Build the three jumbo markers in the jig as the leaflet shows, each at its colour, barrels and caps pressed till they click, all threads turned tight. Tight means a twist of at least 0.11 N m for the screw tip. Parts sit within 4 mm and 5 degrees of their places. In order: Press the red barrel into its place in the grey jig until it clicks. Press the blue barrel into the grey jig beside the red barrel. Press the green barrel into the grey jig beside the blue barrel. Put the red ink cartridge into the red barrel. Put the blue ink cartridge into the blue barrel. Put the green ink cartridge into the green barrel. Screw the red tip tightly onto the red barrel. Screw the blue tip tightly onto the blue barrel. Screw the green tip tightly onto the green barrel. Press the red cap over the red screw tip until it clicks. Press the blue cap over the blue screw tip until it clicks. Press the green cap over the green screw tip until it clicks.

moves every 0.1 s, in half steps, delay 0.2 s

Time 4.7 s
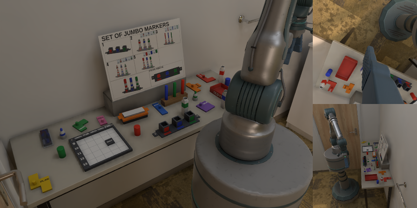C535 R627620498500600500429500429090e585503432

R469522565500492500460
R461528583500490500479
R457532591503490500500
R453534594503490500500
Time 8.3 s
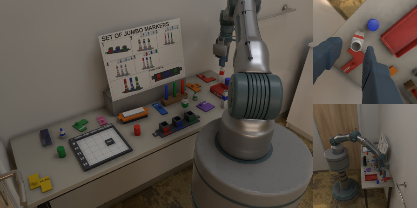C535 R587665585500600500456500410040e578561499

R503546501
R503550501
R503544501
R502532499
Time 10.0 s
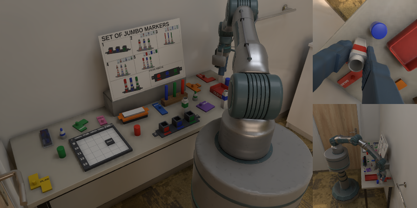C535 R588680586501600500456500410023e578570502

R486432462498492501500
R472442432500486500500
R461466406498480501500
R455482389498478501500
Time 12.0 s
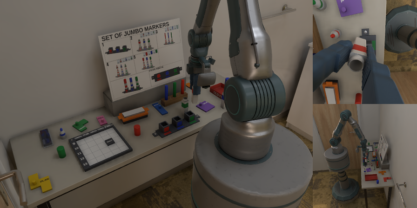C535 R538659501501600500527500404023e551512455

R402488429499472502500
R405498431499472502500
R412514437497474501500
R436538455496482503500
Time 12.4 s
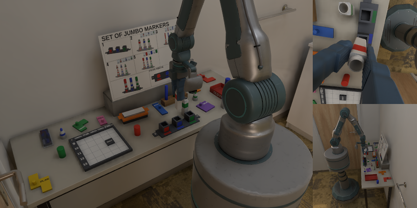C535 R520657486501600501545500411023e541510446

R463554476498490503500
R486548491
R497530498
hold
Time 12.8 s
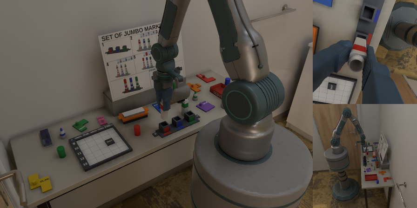C535 R508665478501600500555499416023e532515449

R501502498
hold
hold
hold
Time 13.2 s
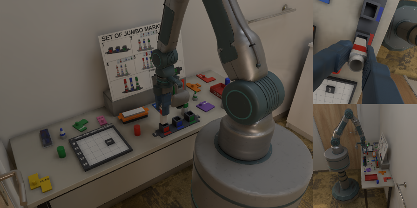C535 R508668478500600500555499416023e531516451

hold
hold
R500498500
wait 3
R503500499
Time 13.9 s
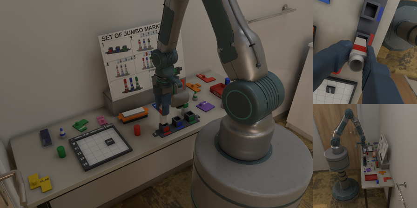C535 R508668479500600500555499416023e531516451

R506504499501500498500
R508508498
R507510497
R504510498
R501510498
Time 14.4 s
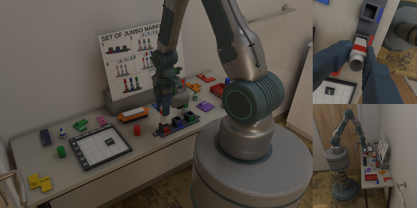C535 R509669479501600500555499416023e530517452

R501508498
R501510498
R501510498
R501510498
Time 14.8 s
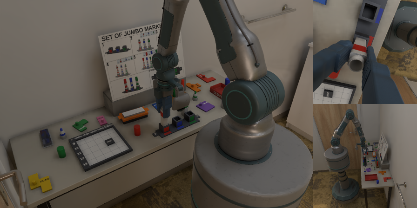C535 R509672479501600500555499416023e529518454

R501510498
R501510498
R501512498
R501514498
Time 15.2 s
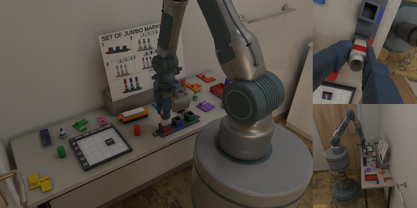C535 R509674478501600500555499416023e528520455

R501514498
R501514498
R501516498
R501518498
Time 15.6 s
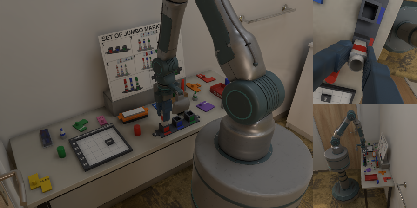C535 R509676478501600500555500416023e527521456

R501516498
R501514498
R501512498
R501512498
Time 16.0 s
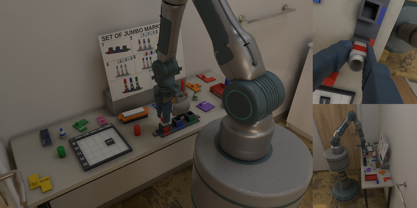C535 R509679478501600500555500416023e525523458

R501514498
R500498500500500500500
hold
R501498498
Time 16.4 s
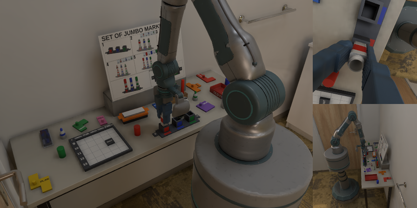C535 R509679478501600501555500416023e525523458

hold
hold
hold
hold
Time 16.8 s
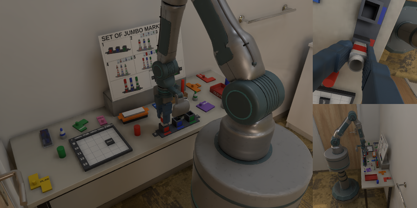C535 R509679478501600500555500416023e525523458

hold
hold
R501498498500502500512
hold
R501498498500500500500
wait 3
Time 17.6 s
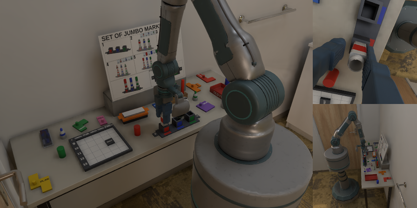C535 R509679478501600500554500416035e525523458

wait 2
R502488497
R503476495
R503450495
R507428500
R526416512
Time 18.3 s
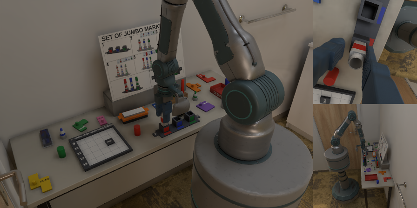C535 R509676478501600500554500416035e528520455

R550422525500502500505
R577450543
R595480556
R605498562498502499500
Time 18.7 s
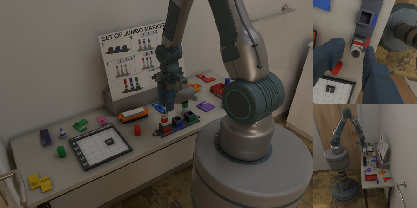C535 R516660481500600501554500416040e541510447

R607500563501504498500
R607498560501504498500
R607498559
R607498558501502498500
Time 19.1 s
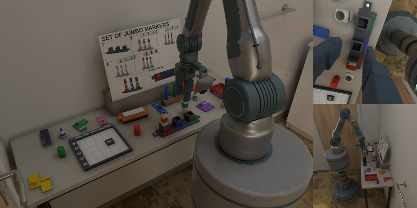C535 R536659494500600500552500415040e552511453

R607500560501504498500
R607498559
R606498560
R606498560502502497500
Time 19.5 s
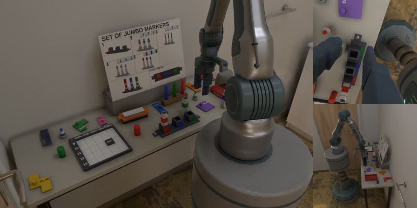C535 R557659506499600500551500414040e564513460

R603502557502504497500
R584518546
R560532532501502498500
R531534515
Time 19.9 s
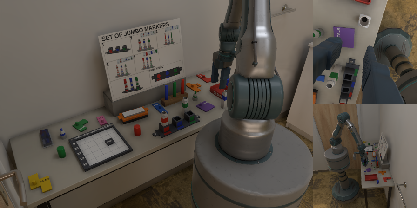C535 R578659518500600500549500413040e574518466

R511524504
R501510498
hold
hold
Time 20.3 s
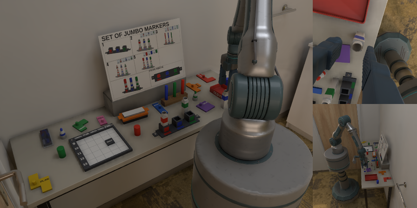C535 R583666522500600500549500413040e577522470

hold
hold
R499498497
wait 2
R498508495
R498518495500498500500
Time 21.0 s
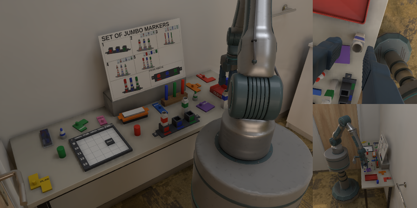C535 R583666522500600500549500413040e577522470

R497536496
R498546499
R497550501
R499544502
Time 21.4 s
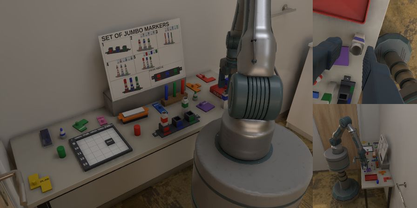C535 R583673521500600500549500413040e577526475

R500532500
R499518497
R499506497
hold
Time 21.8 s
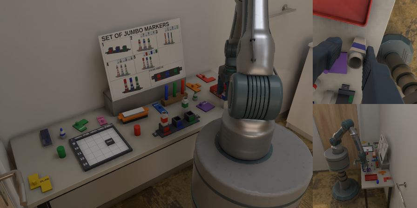C535 R583680522500600500549500413040e577531480

hold
R501498498500500500467
hold
hold
hold
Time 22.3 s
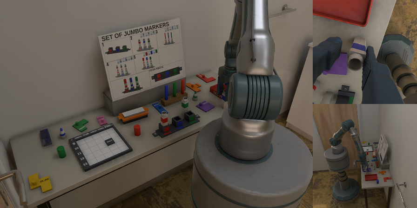C535 R583680522500600500549500413040e578531480

hold
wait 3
R499484497
R497468496
R485446489
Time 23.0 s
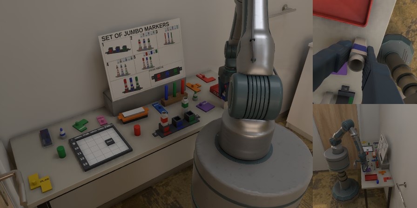C535 R583680522500600500549500413023e577530480

R468432480500498500500
R438442463
R414464449500496500500
R400482441
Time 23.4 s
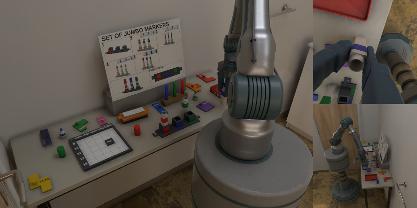C535 R576669519501600500550500413023e573522471

R398484441499496502500
R397484439
R397484438499498502500
R399486439499498502500
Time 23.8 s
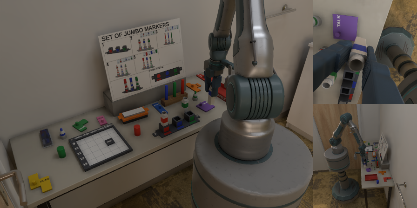C535 R559666508501600501552500415023e561516464

R398486441499496502500
R398486440
R400488440
R420504450498498503500
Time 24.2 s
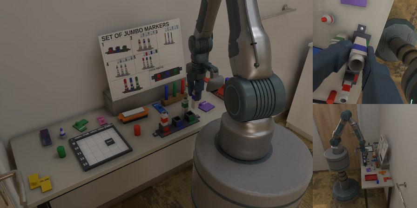C535 R538663497502600501554500416023e549513456

R444522465
R473530483
R490524494
hold
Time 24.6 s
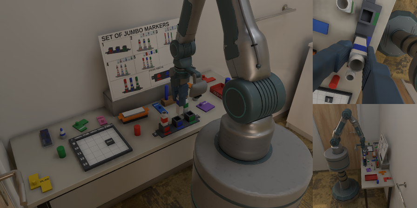C535 R524666488501600500554499416023e541514455

hold
hold
hold
R500500500
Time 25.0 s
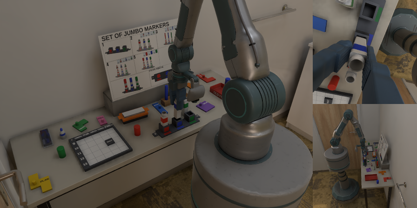C535 R523668488500600500554500416023e541515456

R500504500
R501508498
R499510497
R500510496
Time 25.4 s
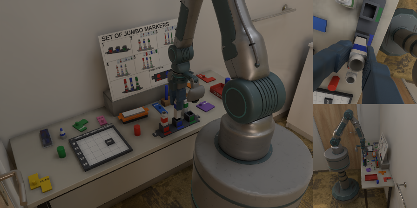C535 R523669488500600500554500416023e540516457

R499510497
R501508498
R501510498
R501510498
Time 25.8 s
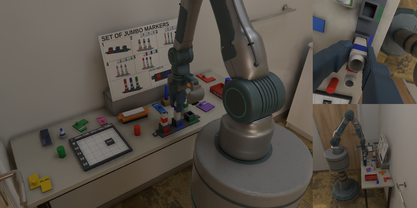C535 R523671488500600500554499416023e539518459

R501510498
R501510498
R499510497
R499510497501500498500
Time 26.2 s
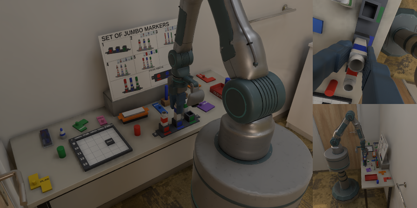C535 R524674488500600500554499416023e538519461

R499512497
R501514498
R501512498
R501514498
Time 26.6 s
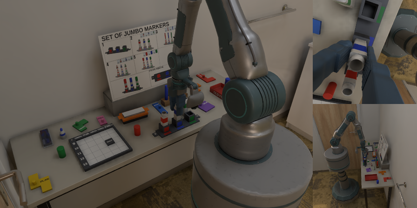C535 R523676488501600500554499416023e537521463

R501516498
R501518498
R501516498
R501514498
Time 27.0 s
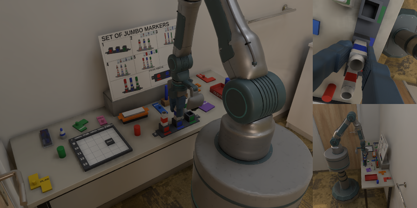C535 R523678488501600500554499416023e536523464

R501512498
R501510498
R501514498
R501516498
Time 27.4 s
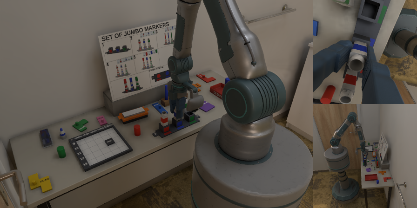C535 R523679488501600500554500416023e536523465

R501498498500500500500
hold
hold
hold
hold
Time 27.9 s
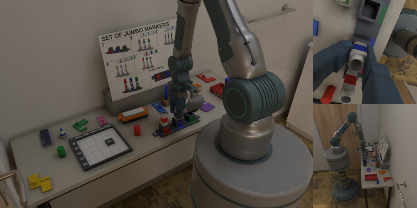C535 R523679488500600500554500416023e536523465

hold
hold
hold
R501496498498498499500
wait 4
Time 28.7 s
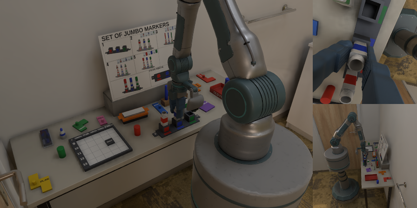C535 R523679488501600499555499416023e536523465

R499498497500500500512
hold
hold
R501498498
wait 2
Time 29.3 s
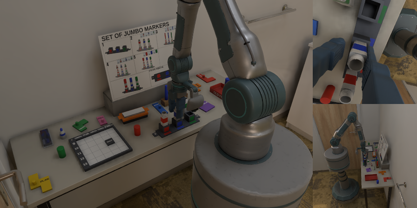C535 R523679488501600499555499416035e536523465

R502490497
R503476495
R502452494
R503432499
R511418517502498501500
R523418539500496500505
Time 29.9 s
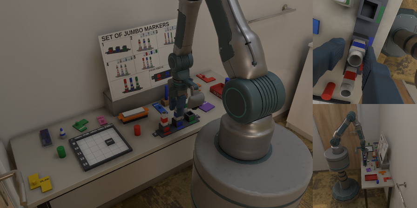C535 R524673487501600499555499416035e539517459

R537444570500494500500
R545478588500492500500
R540512579500492500500
R529530555503494500500
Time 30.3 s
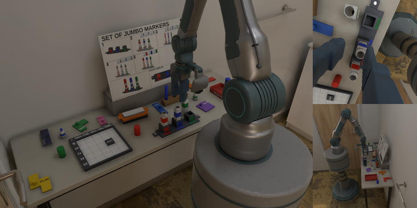C535 R529659497500600500558500418040e548513456

R517532525
R505524506
R500510497
hold
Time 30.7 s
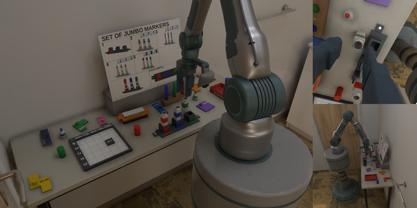C535 R534665507500600500561500420040e549518463

hold
R501498498500500500500
hold
hold
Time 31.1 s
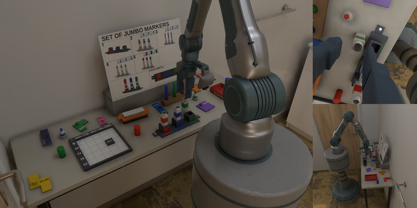C535 R534666507500600501561500420040e549518464

R501508496
R501518496500498500500
R501536496
R500546500
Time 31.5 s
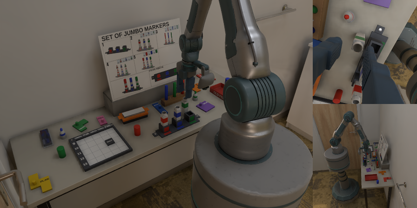C535 R534667507500600500561500420040e548519465

R499550502
R497544500
R498532499
R498518499
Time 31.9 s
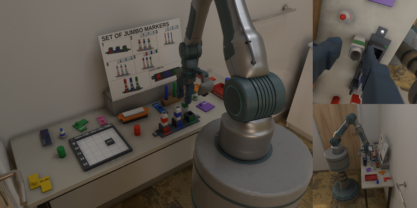C535 R534676508500600500561500421040e546526472

R500506497
R500500497
hold
R501498498500500500467
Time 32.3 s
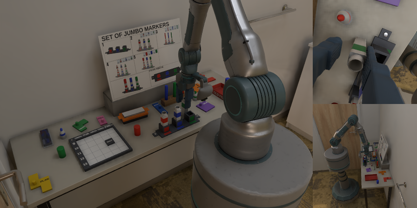C535 R534680508500600500561500421040e545528474

hold
hold
hold
hold
